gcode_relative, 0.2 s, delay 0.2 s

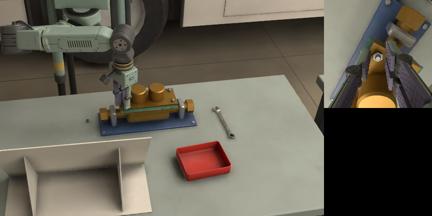R 596 169 120, 0 -1 -100, -77 -64 0, 22. Base. Camera 1814 242 1130, -76 3 -65, 2 100 3

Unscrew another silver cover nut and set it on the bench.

G91 G1 X0.0 Y0.0 Z0.0 A0.0 B0.0 C0.0 S6.3
